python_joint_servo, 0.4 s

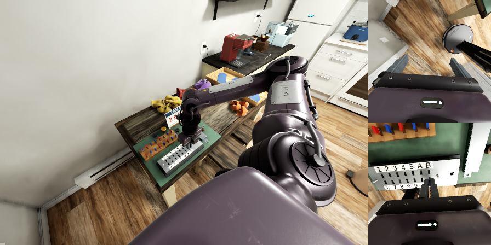R joints 106 72 -127 121 -68 -7 137, 366 -314 79, 0 0 -100, -2 -100 0, 4. L joints 154 38 -143 102 -76 44 89, 468 275 367, 0 0 -100, -74 -67 0, 110. Torso joints 843. Base. Head -42 48. Camera 114 -53 662, 50 -45 -74, -67 -75 0
right.servo_j([1.846, 1.252, -2.221, 2.103, -1.187, -0.123, 2.387])
right.gripper.move(0.004)
left.servo_j([2.692, 0.658, -2.503, 1.788, -1.324, 0.763, 1.551])
left.gripper.move(0.110)
torso.move(0.843)
base.move(0.000, 0.000, 0.000)
head.move(-0.730, 0.835)

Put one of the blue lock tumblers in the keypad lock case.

right.servo_j([1.810, 1.251, -2.187, 2.095, -1.191, -0.130, 2.384])
right.gripper.move(0.000)
left.servo_j([2.698, 0.651, -2.504, 1.779, -1.332, 0.774, 1.543])
torso.move(0.838)
